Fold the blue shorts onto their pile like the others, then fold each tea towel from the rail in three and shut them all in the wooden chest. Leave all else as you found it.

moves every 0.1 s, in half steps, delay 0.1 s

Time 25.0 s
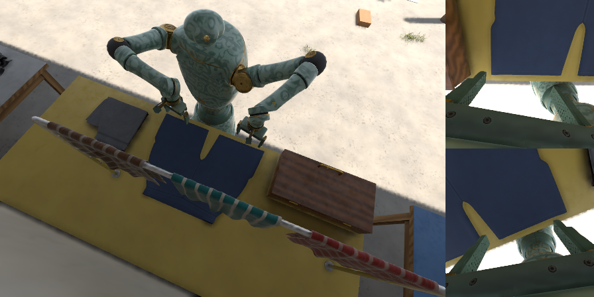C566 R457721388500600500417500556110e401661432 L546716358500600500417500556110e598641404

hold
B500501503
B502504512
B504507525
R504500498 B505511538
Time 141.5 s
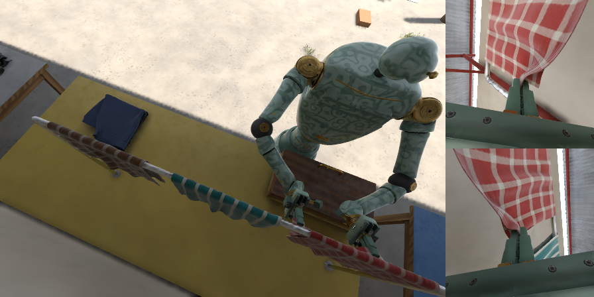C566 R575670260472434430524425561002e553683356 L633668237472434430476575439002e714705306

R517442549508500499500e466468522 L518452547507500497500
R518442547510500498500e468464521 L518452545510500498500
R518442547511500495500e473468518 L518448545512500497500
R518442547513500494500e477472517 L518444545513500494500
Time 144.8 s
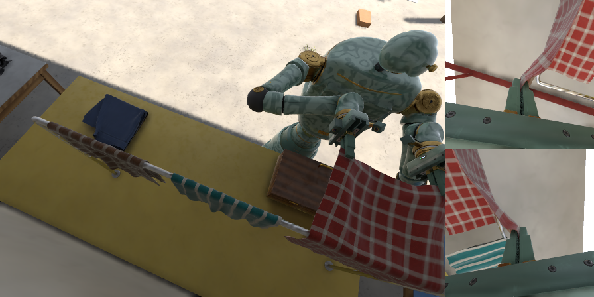C566 R590616300464478410508403521002e546653370 L649616277464477409491597479002e705687305

B445500500
B452500500
B465500500
B480500500
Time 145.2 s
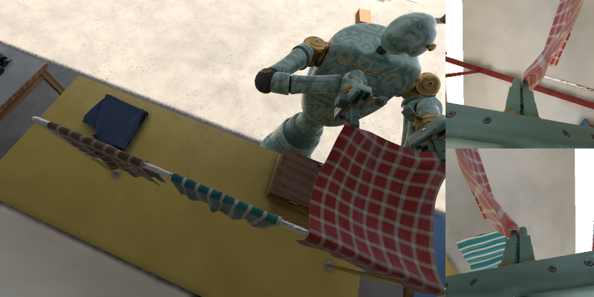C566 R599616321464477410508403521002e554653391 L657616298464477409491597479002e714687326

hold
hold
hold
hold
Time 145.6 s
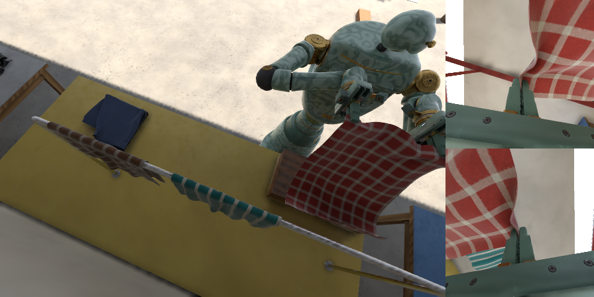C566 R599616323464478409508403521002e556653396 L658616300464478409491597479002e715687331

R503496507
hold
hold
hold
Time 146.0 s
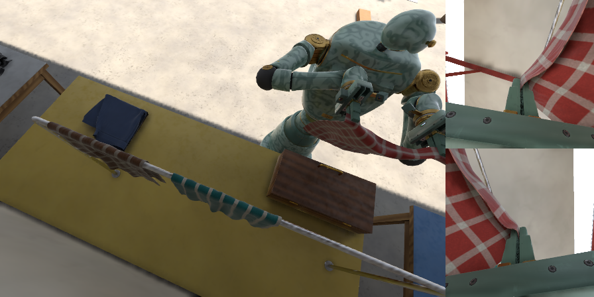C566 R600616323464477410508403521002e556653395 L658616300464477409491597479002e715687331

hold
hold
hold
hold
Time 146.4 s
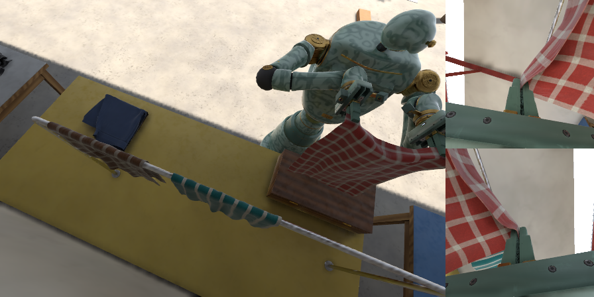C566 R600616323464477410508403521002e556653395 L658616300464477409491597479002e715687331

hold
hold
hold
hold
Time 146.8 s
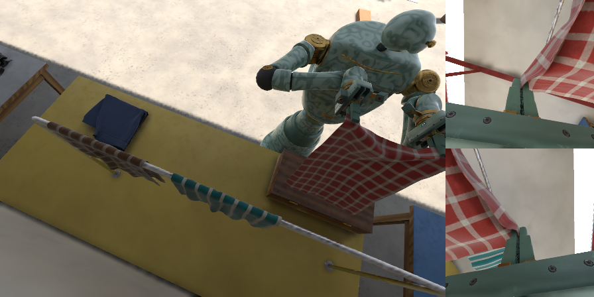C566 R600616323464477410508403521002e556653395 L658616300464477409491597479002e715687331

hold
hold
hold
hold
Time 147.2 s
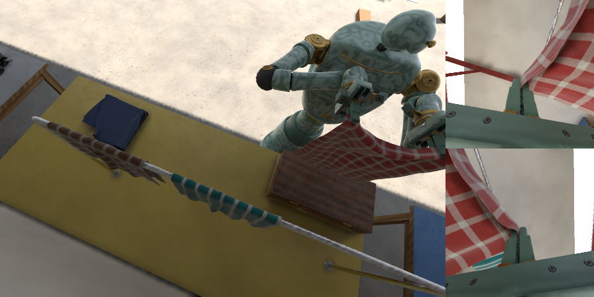C566 R600616323464477410508403521002e556653395 L658616300464477409491597479002e715687331

hold
hold
hold
hold
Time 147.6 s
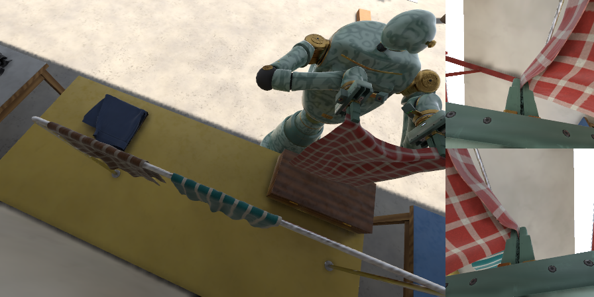C566 R600616323464477410508403521002e556653395 L658616300464477409491597479002e715687331

hold
hold
hold
hold
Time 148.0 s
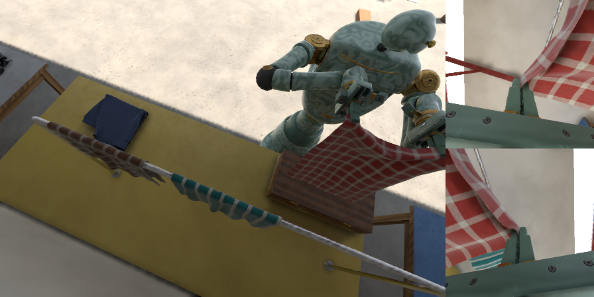C566 R600616323464477410508403521002e556653395 L658616300464477409491597479002e715687331

hold
hold
hold
hold
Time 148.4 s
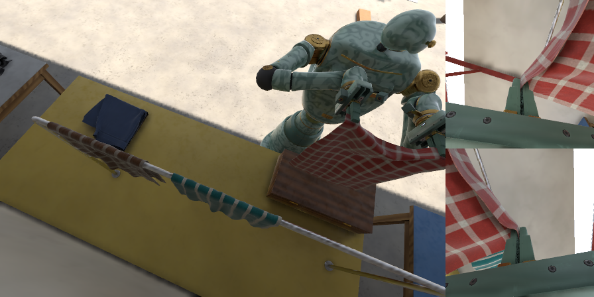C566 R600616323464477410508403521002e556653395 L658616300464477409491597479002e715687331

hold
hold
hold
hold
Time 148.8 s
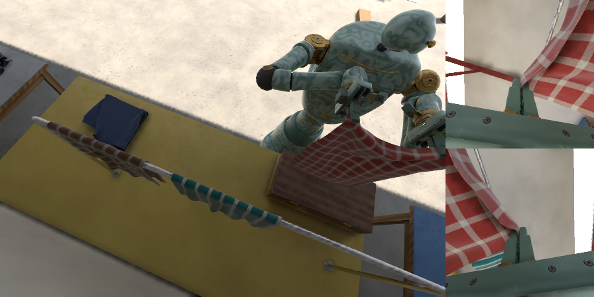C566 R600616323464477410508403521002e556653395 L658616300464477409491597479002e715687331

hold
hold
hold
hold
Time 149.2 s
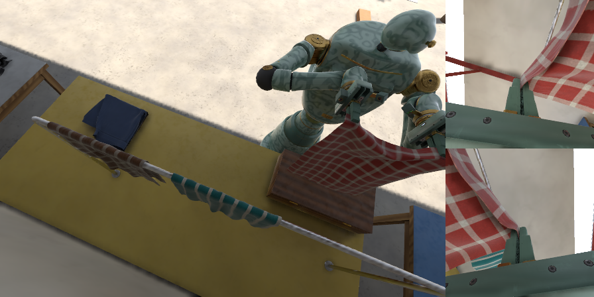C566 R600616323464477410508403521002e556653395 L658616300464477409491597479002e715687331

hold
hold
hold
hold
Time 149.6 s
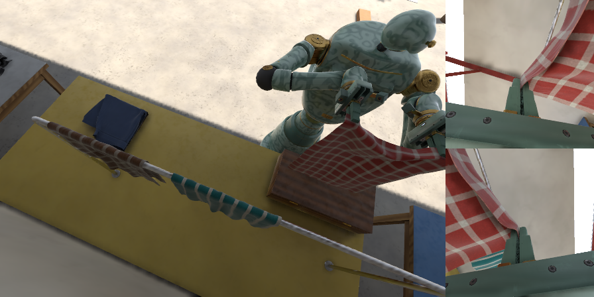C566 R600616323464477410508403521002e556653395 L658616300464477409491597479002e715687331

hold
hold
hold
hold
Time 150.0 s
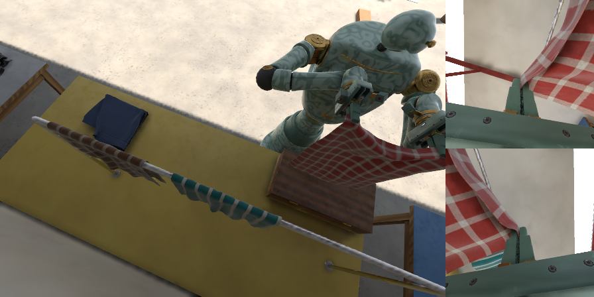C566 R600616323464477410508403521002e556653395 L658616300464477409491597479002e715687331

hold
hold
hold
hold
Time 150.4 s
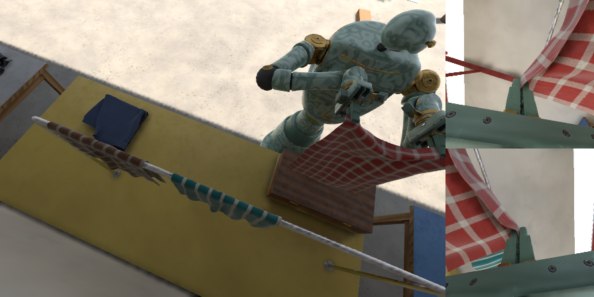C566 R600616323464477410508403521002e556653395 L658616300464477409491597479002e715687331

hold
hold
hold
hold
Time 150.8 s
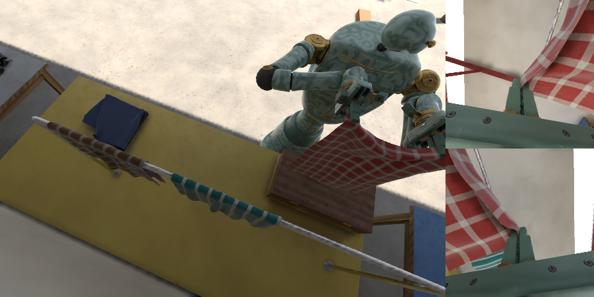C566 R600616323464477410508403521002e556653395 L658616300464477409491597479002e715687331

hold
B500498500
B502493500
B505484500
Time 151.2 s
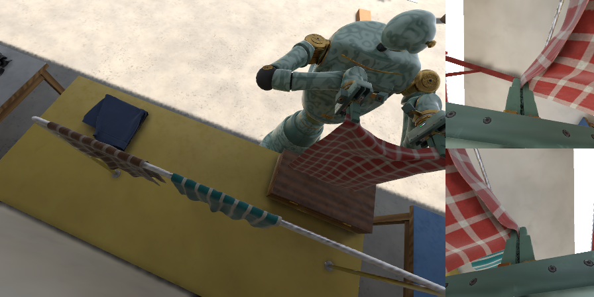C566 R599616323464477410509403521002e556653396 L658616300464477409491597479002e715687331

B508475500
B510465500
B512457500
B514450501
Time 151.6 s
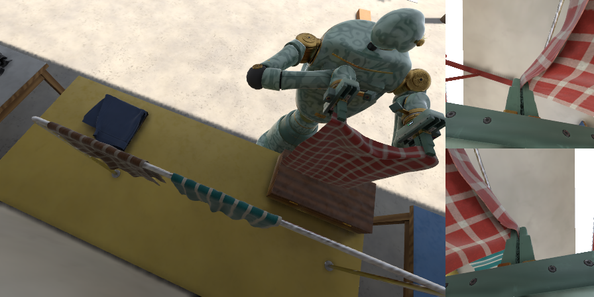C566 R587616324464477410508403521002e546653396 L646616301464477409491597479002e705687331

B516445501
B517440500
B518435500
B519432501
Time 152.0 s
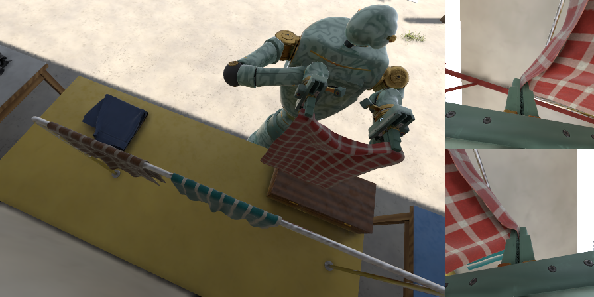C566 R563616327464477409508403521002e523653399 L621616304464477409491597479002e682687334

B520430501
B520430500
B519431500
B518435500
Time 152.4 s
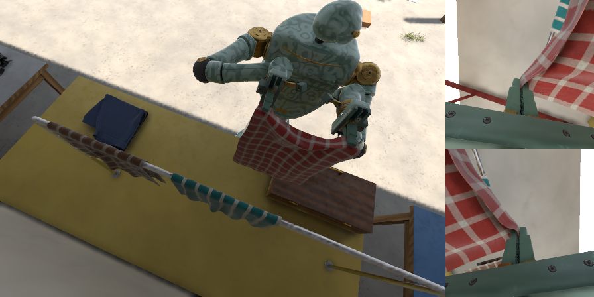C566 R533616330464477409508403521002e493653401 L591616307465477409491597479002e652687337

B518438500
B516443500
B515448501
B513455501
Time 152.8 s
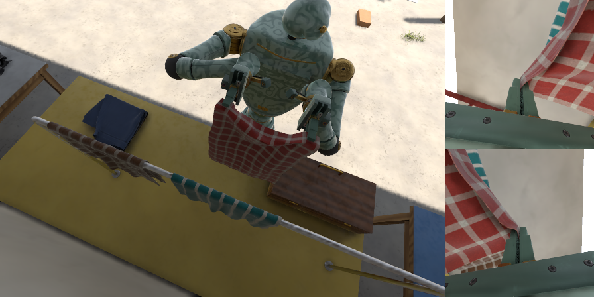C566 R506616332464478409508403521002e466653404 L565616309465477409491597479002e625687340

B510463500
B507472500
B505480500
B503490500
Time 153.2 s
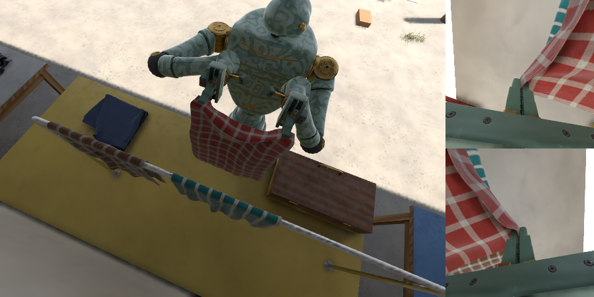C566 R492616334464477409508403521002e449653406 L550616311465477409491597479002e609687341

hold
hold
hold
hold
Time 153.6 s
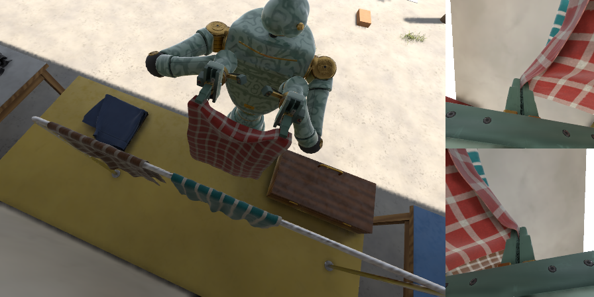C566 R491616334464477409508403521002e447653406 L549616311465477409491597479002e606687342

hold
hold
hold
hold
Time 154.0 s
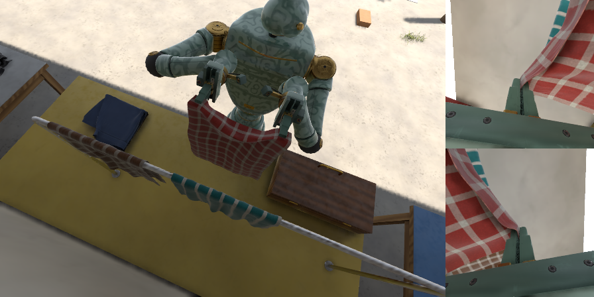C566 R491616334464477409508403521002e447653406 L549616311465477409491597479002e606687342

hold
hold
hold
hold
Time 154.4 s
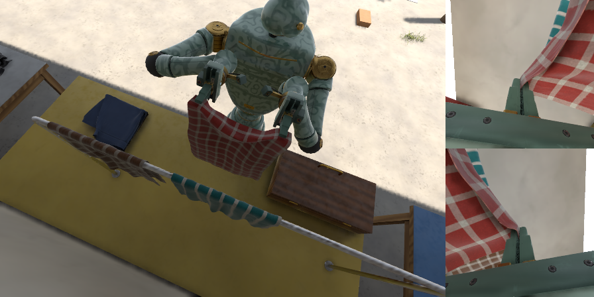C566 R491616334464477409508403521002e447653406 L549616311465477409491597479002e606687342

hold
hold
hold
hold
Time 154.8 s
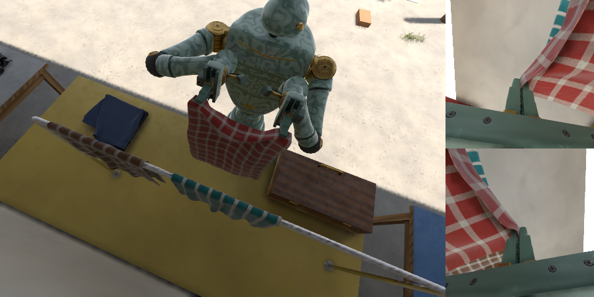C566 R491616334464477409508403521002e447653406 L549616311465477409491597479002e606687342

hold
hold
hold
hold
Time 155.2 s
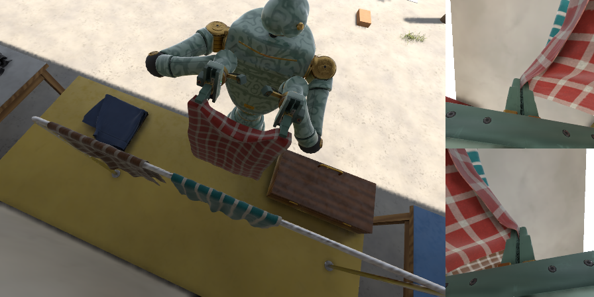C566 R491616334464477409508403521002e447653406 L549616311465477409491597479002e606687342

hold
hold
hold
hold
hold
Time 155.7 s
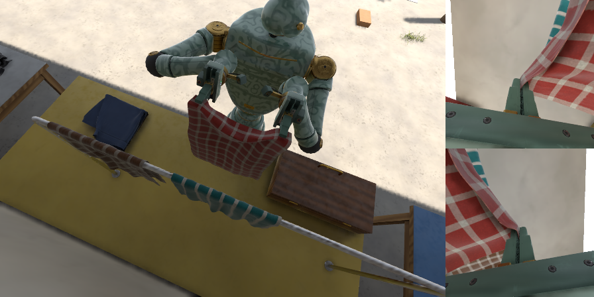C566 R491616334464477409508403521002e447653406 L549616311465477409491597479002e606687342

hold
hold
hold
hold
R497504493502500499500 L497504493502500499500
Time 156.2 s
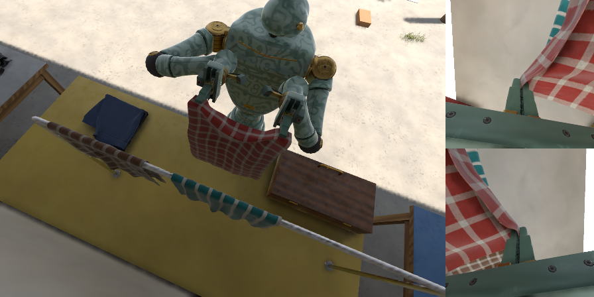C566 R491616334464477409508403521002e447653406 L549616311465477409491597479002e606687342

R492508482504500498500 L494508481504500498500
R484516470507500497500 L490516467507500497500
R481524462511500495500 L487524460511500495500
R481532456514500496500 L483532453513500494500
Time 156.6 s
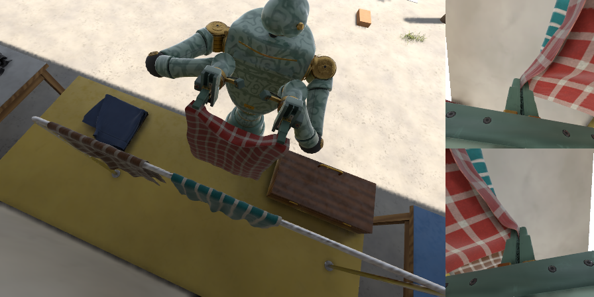C566 R488618329464481409507402517002e446654406 L547619306465481408493598483002e607687341

R479536452515500495500 L483538451515502494500
R480540454515500494500 L485542452515502494500
R482544460515500494500e500504500 L488544457515500494500
R485546467515500494500 L487546466516500493500
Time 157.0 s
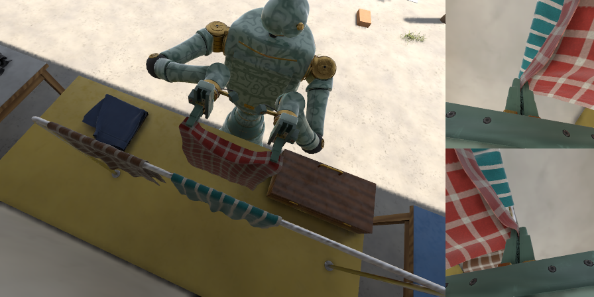C566 R484627319463493407503400507002e447655405 L544627296463492407497600493002e608687342

R486548473516500493500 L488548473516500493500
R489554476519500494500 L489554476517500495500
R493556479519500494500 L491558480519500494500
R494560481518500492500 L494562481518500492500
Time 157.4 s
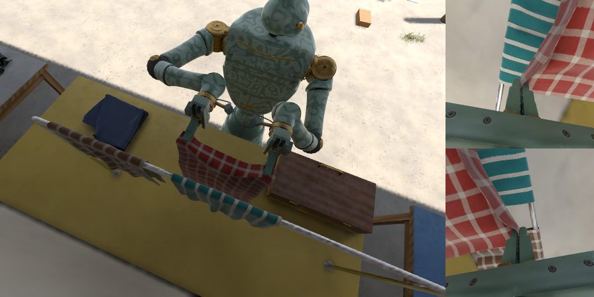C566 R481637314463506407498400494002e447657405 L541638289463506407502600505002e608689342

R495562485518500492500 L495562485518500492500
R497560488516498493500 L495560489516500493500
R497554493514500496500e498510501 L498554495515500495500
R497542497512500497500 L499542498511500495500
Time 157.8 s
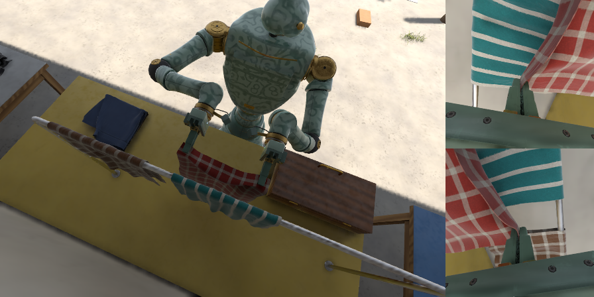C566 R480650310464519409493402482002e448661404 L540650286464519409507598518002e608693344

R500528500507500497500 L500530500507500497500e507506501
R501514502 L500514500504500498500e506500499
R501504502502500499500
R501500502
